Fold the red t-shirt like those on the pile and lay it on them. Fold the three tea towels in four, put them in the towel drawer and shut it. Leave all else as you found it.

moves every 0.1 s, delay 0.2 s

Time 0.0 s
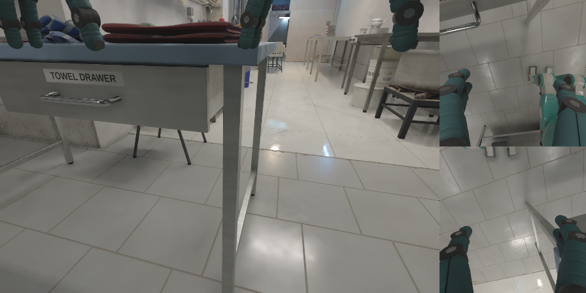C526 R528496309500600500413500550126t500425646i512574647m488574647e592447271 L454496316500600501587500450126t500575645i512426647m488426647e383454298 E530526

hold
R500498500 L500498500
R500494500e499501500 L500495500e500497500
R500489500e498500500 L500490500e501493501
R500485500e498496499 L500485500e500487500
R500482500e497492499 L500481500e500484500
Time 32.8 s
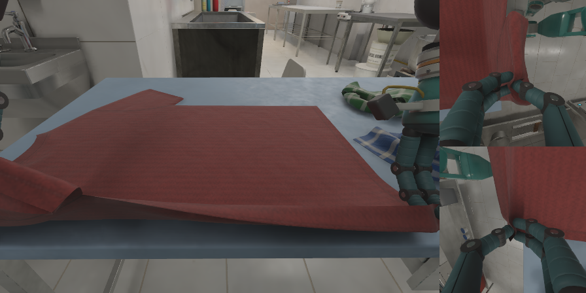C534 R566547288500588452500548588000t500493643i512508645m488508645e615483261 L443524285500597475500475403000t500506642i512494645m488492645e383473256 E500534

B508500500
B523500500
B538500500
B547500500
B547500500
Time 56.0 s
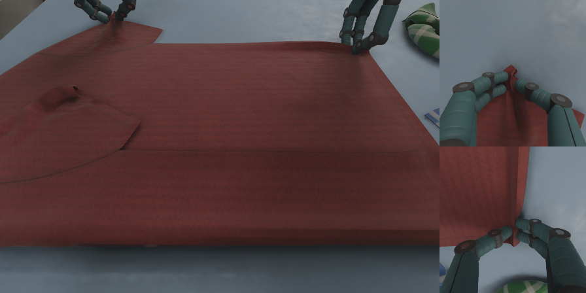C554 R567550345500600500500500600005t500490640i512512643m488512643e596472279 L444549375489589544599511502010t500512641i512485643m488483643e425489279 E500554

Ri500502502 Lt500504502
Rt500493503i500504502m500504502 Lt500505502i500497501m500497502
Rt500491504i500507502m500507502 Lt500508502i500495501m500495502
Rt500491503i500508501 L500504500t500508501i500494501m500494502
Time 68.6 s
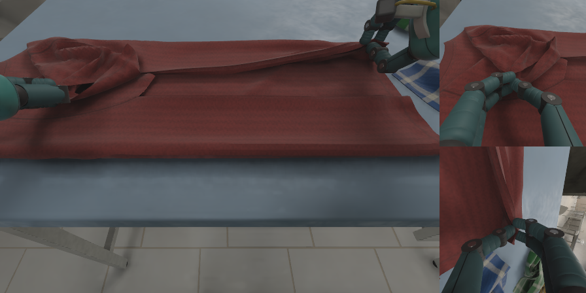C554 R567543333500569572500428569000t500495643i512508645m488509645e625474255 L445544305500562578600500500000t500504643i512495645m488494646e386517214 E500554

Rt500497501i500502501m500502501 Lt500503501
Lm500499500
Rt500497500i500504500m500504500 Lt500504500i500495500m500496500
Li500495500m500495500
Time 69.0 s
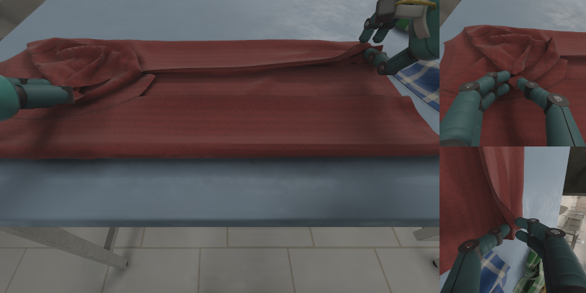C554 R567543333500569572500428569008t500486646i512512647m488512647e625474255 L445544304500562578600500500011t500515646i512487646m488487647e386517214 E500554

Ri500503500 L500500499
hold
R500499500t500496500i500504500m500503500 Lt500504500i500496500m500496500
Rm500504500 Lt500505500i500495500m500495500
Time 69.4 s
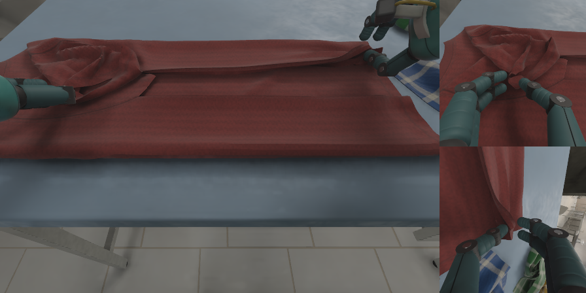C554 R567543333500569572500428569014t500484646i512515647m488515646e625474255 L445544304500562578600500500019t500519646i512483646m488483647e386517213 E500554

L500500499t500505500
Li500497500
Lt500501500
hold
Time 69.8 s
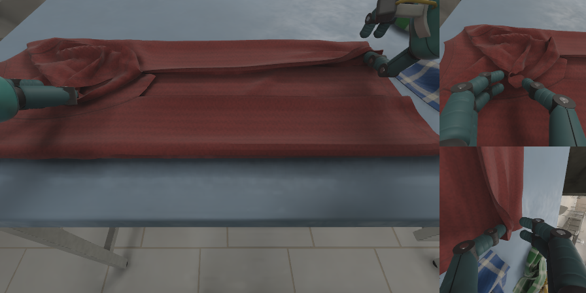C554 R567543333500569572500428569022t500480646i512519647m488519647e625474255 L445544304500562578600500500028t500524646i512478646m488478647e386517213 E500554

Rt500496500i500504500m500503500 Lt500504500i500496500m500496500
Rm500504500 Lt500505500i500495500m500495500
Rm500503500
hold
R500499499499500500500t500498500i500502500m500502500 L500499499t500502500i500497500m500497500
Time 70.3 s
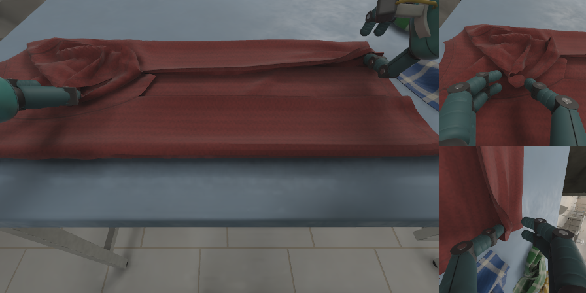C554 R567543333500569572500428569028t500477646i512522647m488522647e625474255 L445544304500562578600500500037t500528646i512474647m488474647e386517213 E500554

R500496493496500500500i500502500 L500495496497501501500t500502500
R500494487493500500500t500497500i500503500m500503500 L499491492493502503500t500503500i500497500m500496500
R501493486491500500500 L499489491491503504500
R500494486491500500500t500497500i500503500m500503500 L499489492491503503500t500503500i500497500m500497500e492488517
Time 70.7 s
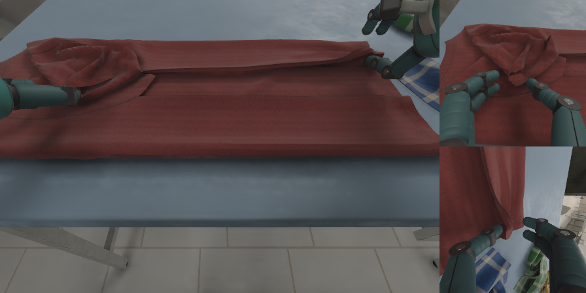C554 R567542331500572569500431572032t500475646i512524647m488524647e626473255 L445543303500565576600501499042t500530646i512471647m488471647e385516214 E500554

R500493485491500500500i500503500m500503500 L499489492491503503500
R500494486491500500500t500497500i500503500m500503500e502484501 L499489492491504503500t500503500i500497500m500497500
R501492494492500500500t500497500i500503500m500503500 L498488497492507504500
R501492500492500500500t500497500i500503500m500503500 L498489502493510506500t500503500i500497500m500497500
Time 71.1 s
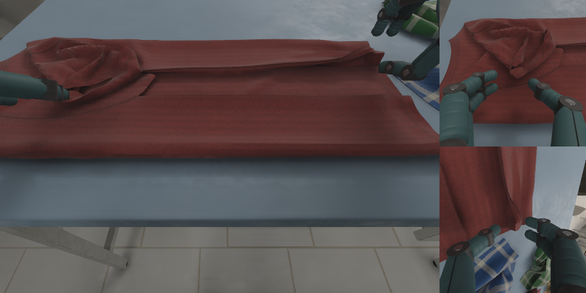C554 R567539324500581559500441581039t500472646i512527647m488527647e627467254 L444538298500575567600506494048t500533646i512468647m488468647e382511220 E500554

R500493503491500500500t500497500i500503500m500503500 L497491504493511506500
R500492504491500499500t500497500i500503500m500503500 L497490505493512506500t500503500i500497500m500497500
R500492503492500499500t500497500i500503500m500503500 L497490505493512506500
R500492503492500500500t500497500i500503500m500503500 L497490504493512506500t500503500i500497500m500497500
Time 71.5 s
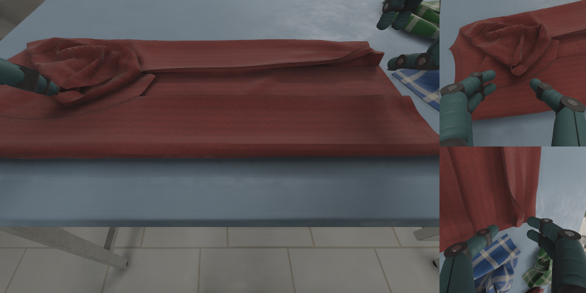C554 R567536323500588548500452588045t500468646i512531647m488531647e626461256 L443534299503581558597512478054t500536646i512465647m488465647e379504227 E500554

R501492503492500500500t500496500i500504500m500504500 L497490504493512506500
R501492504492500500500 L496489505493511506500t500503500i500497500m500497500
R500492503492500500500t500497500i500504500m500504500 L497490505493511506500t500502500
R500492503492500500500t500497500m500504500 L497490504493512506500t500502500i500497500m500498500
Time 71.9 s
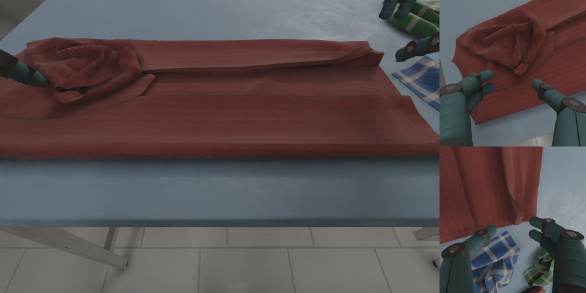C554 R567532324500593537500463593053t500464646i512534647m488534647e624458259 L442529301504587548590518459059t500539646i512462647m488462647e377496234 E500554

R500492503492500500500t500496500i500504500 L497490504493512506500i500498500
R501492503491500500500m500503500 L497490505493512506500t500502500i500497500m500497500
R501493503492500499500t500497500i500504500m500503500 L497490504493511506500t500502500i500498500
R500493503492500499500t500496500i500504500m500504500 L498490504493511506500t500503500i500497500m500497500
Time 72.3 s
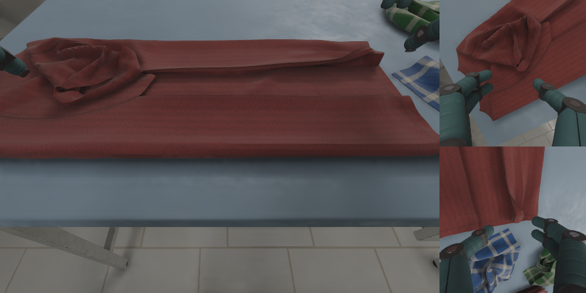C554 R567529325500597525500475597060t500461646i512538647m488538647e622456262 L441525302504592538579521442064t500541646i512460647m488460647e377490241 E500554

R500492503492500500500m500504500 L498490504493512506500i500498500
R501492503492500500500 L498491504493511505500
R500496502 L498494503496507503500
hold
